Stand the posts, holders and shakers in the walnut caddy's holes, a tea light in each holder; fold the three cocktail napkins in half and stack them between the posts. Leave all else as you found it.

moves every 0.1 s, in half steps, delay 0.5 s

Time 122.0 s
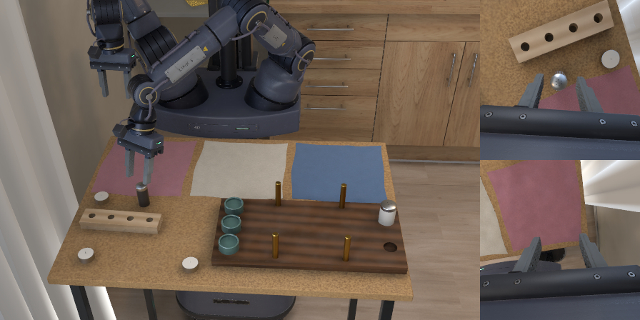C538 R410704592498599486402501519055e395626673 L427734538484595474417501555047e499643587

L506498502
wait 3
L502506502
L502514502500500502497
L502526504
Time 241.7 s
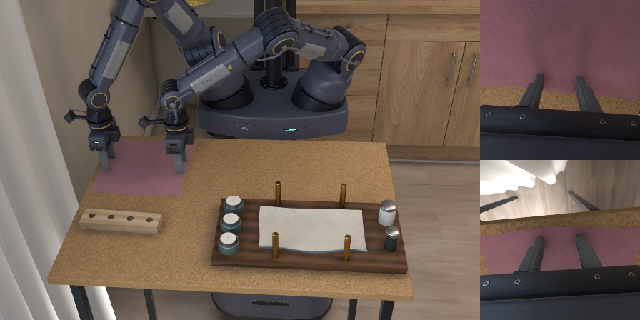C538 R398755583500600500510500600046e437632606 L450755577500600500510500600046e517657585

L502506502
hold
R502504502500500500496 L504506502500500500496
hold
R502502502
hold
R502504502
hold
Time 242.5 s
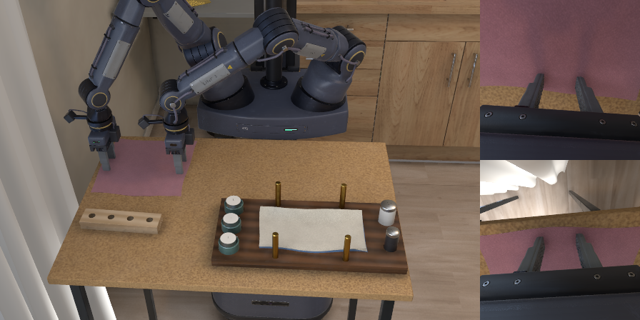C538 R398755583500600500510500600046e437632606 L450755577501600500510500600046e517657585

R502504502502500500496 L502506502500500500495
hold
R502504504500500500497
L504508502
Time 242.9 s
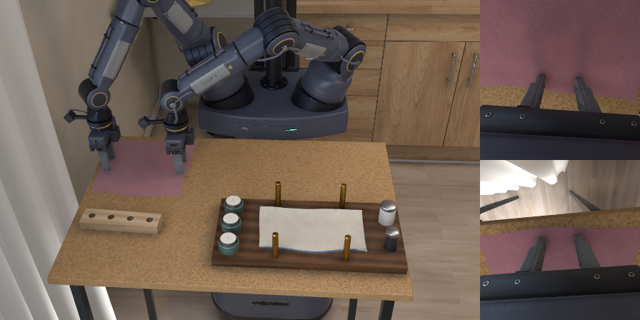C538 R398755583500600500510500600043e437632606 L450755577500600500510500600043e517657585

R502504504502500498497 L504508502500500500496
L504506502
hold
hold
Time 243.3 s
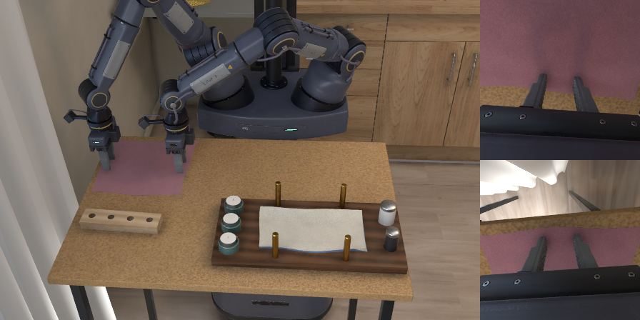C538 R398755583500600500510500600036e437632606 L450755577500600500510500600038e517657585

R502504504500500500497 L502506502500502500495
hold
R504504504502500500497 L502508502
hold
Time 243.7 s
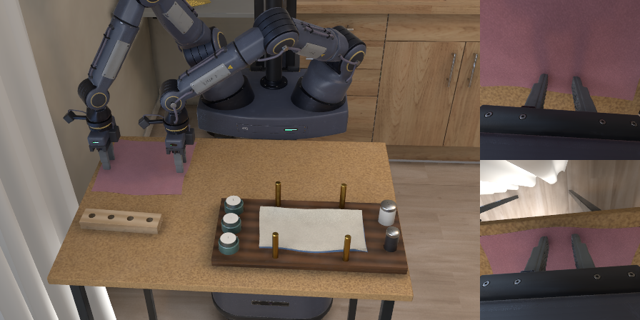C538 R398755583500600500510500600034e436632606 L450755577500600500510500600035e517657585

R504506504502500500497 L504506502500500500495
hold
R504504504
hold
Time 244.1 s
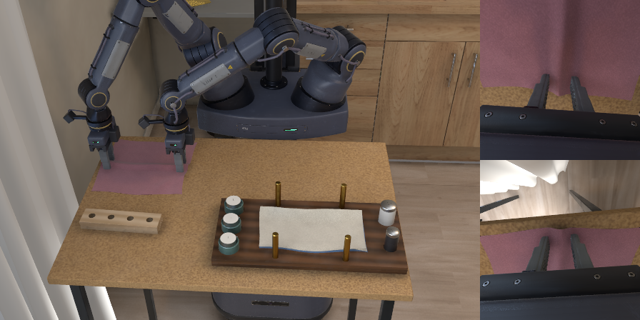C538 R398755583500600500510500600029e436632606 L450755577500600500510500599031e517657585

R504504504500500500496 L504508502500500500496
hold
hold
R502506504502500498500 L504506502
hold
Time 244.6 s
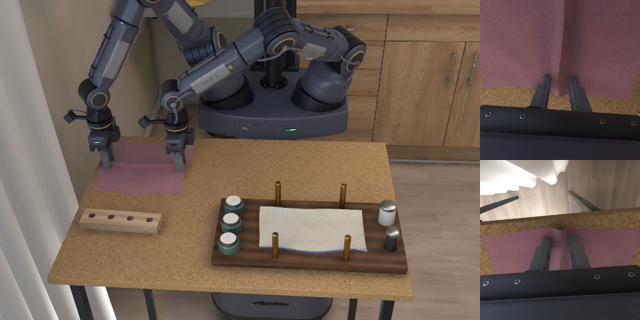C538 R398755583500600500510500600023e437632606 L450755577500600500510500599023e517657585

R504504504502500500497
R504504504502500500496 L504508502500500498495
hold
R504504506500500500497
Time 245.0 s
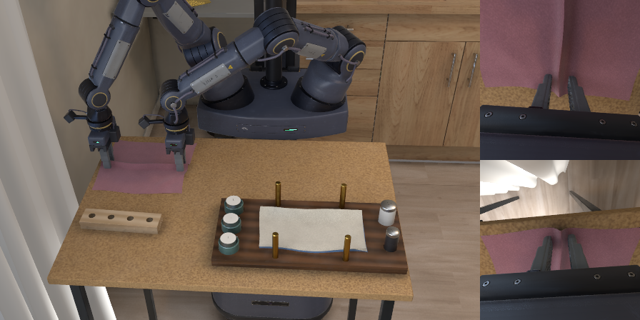C538 R398755583500600500510500600023e436632606 L450755577500600500510500599023e518657585

hold
R502506504 L504506502
R502506504502500498500
R504504504502500498497 L502508502500500500495
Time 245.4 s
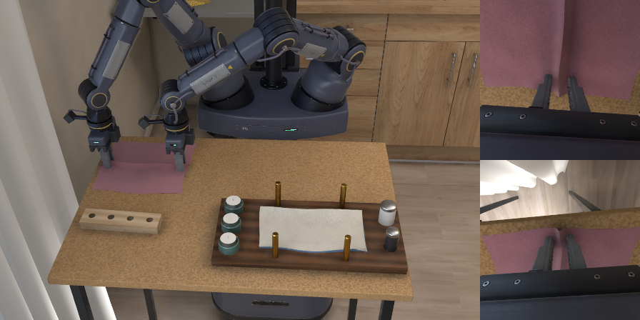C538 R398755583500600500510500600019e437632606 L450755577501600500510500599023e517657585

hold
hold
L504506502
R502506504502500500496 L504506502500500500496
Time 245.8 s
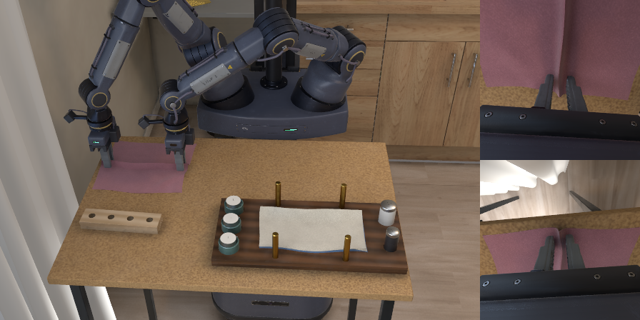C538 R398755583500600500510500600014e436632606 L450755577500600500510500599014e517657585

hold
L504508502
R504504504
R504504504500500500497 L504508502500500500497
hold
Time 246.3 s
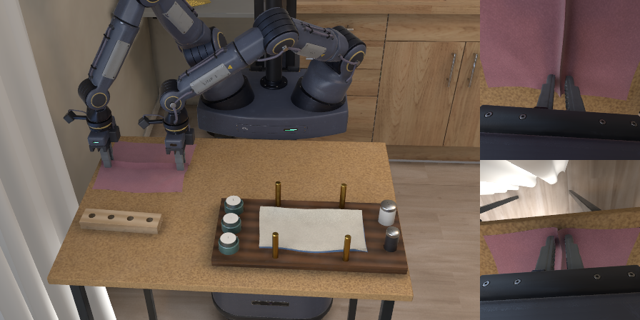C538 R398755583500600500510500600011e437632606 L450755577500600500510500599011e517657585

L504506502
hold
R502506506502500498497 L502506502500500500497
hold
R502504504 L504508502500500500497
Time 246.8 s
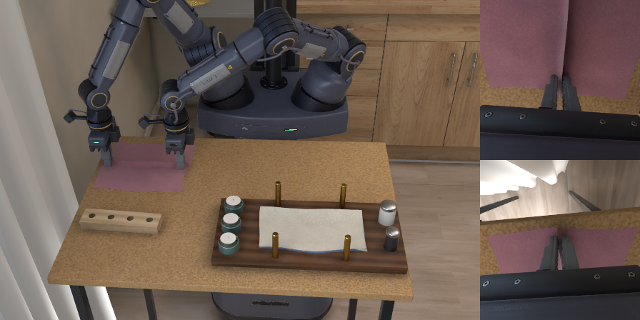C538 R398755583500600500510500600006e437632606 L450755577500600500510500600007e517657585

hold
R502504502500500500497
hold
hold
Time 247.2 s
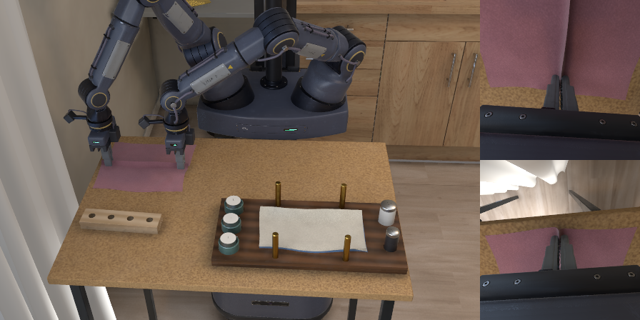C538 R398755583500600500510500600002e436632606 L450755577500600500510500600002e517657585

hold
R502496502 L504498502
R502488502 L504488504
R502478502 L502478504
R502470502500500502500 L502472504
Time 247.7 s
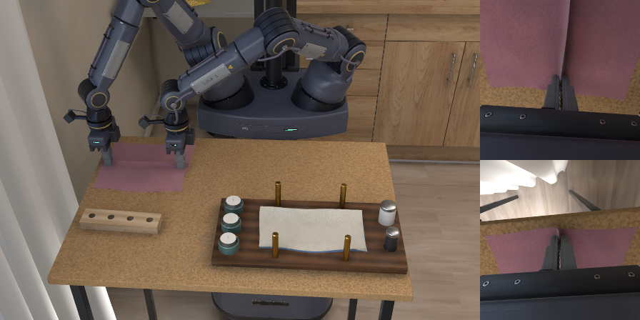C538 R398755583500600500510500600002e436632606 L450755577500600500510500600002e518657585

R502468502 L504472504
R502470500 L504470502
R502466500 L502466502
R502460500 L502462502500500498500
R502452502 L502454502
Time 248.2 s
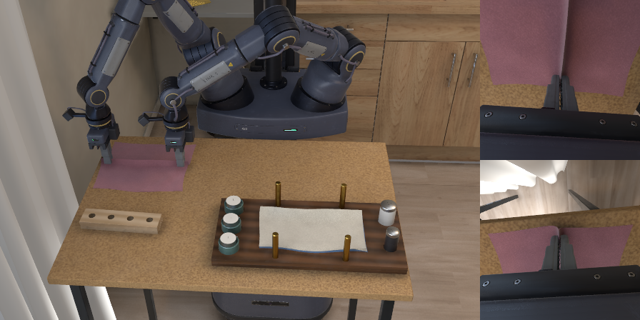C538 R398750583500600500510500600002e438630609 L450750577500600500510500600002e519655586

R502448502 L502448502
R502448502 L502448502
R502450502 L502450502
R502450500 L502450502
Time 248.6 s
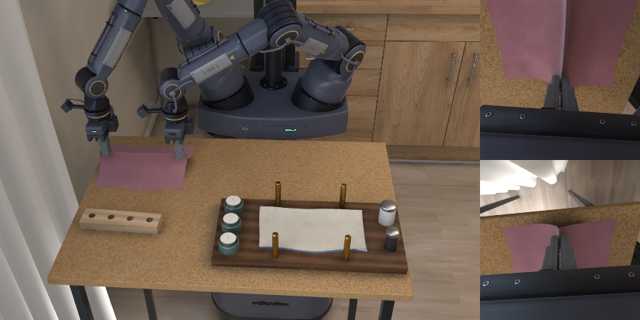C538 R398744583500600500510500600002e441627613 L450744577501600500510500600002e520651587

R504448500 L502448500
R510448498 L510450498
R518450494 L518450494498500500500
R532446486498500500500 L532446488496500500500
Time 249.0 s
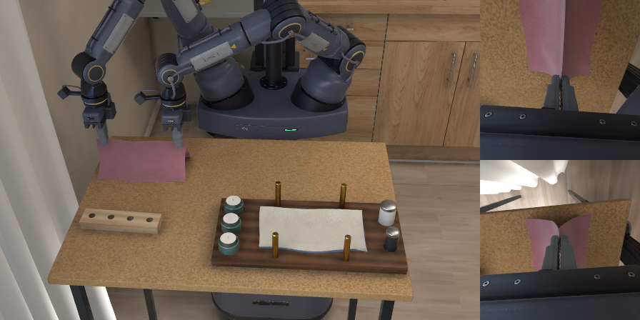C538 R398732583500600500510500600002e443622621 L450732577501600500510500600002e523647589

R544444482496500502500 L542444482496500500500
R550442480496500502500 L550442480496500500500
R552442478496500500500 L550442478496500500500
R550444478496500500500 L550444478496500500500
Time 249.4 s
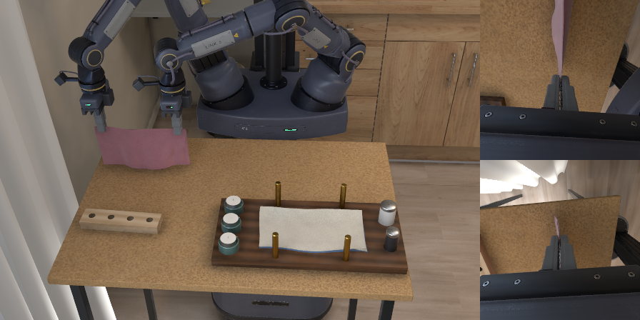C538 R400721581500600500510500600002e445620629 L453721576501600499510501600002e526643590

R552446478496500500500 L550446476496500500500
R558450474496500500500 L556448474494500500500
R560458470496500500500 L560456472
R566468464496500500500 L566468464496500500500
